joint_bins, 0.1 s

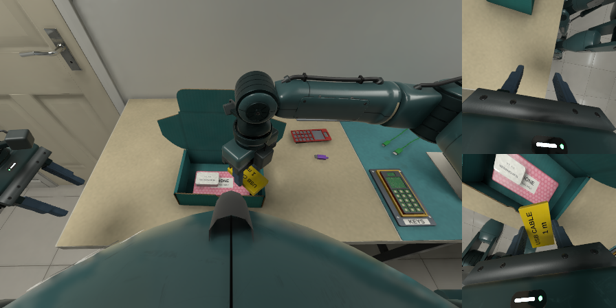R joints 80 24 -87 115 82 -94 49, 350 -39 148, -1 -1 -100, 67 -74 0, 49. L joints 54 102 -67 127 113 -67 -73, 285 341 163, -1 -41 -91, -100 2 0, 60. Torso joints 416. Base. Head 0 52. Camera 105 0 536, 61 0 -79, 0 -100 0

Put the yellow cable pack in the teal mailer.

128 128 128 127 128 128 127 110 128 128 128 128 128 128 128 139 128 128 128 128 128 128
